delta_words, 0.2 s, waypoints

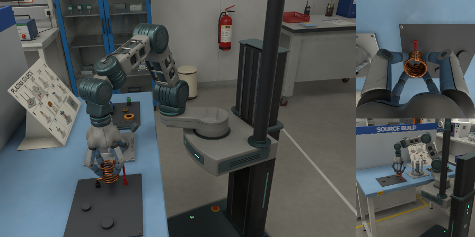R -241 581 770, 0 100 0, -62 0 -79, 55, tips 0 -37 157, 36 0 157, 0 37 158, -38 0 157. Base. Camera 1552, -1 47 88, 100 3 0

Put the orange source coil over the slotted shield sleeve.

R left 2 up 36 away 7 close 17t500514496i482500493m500479493r518500494 B500500499
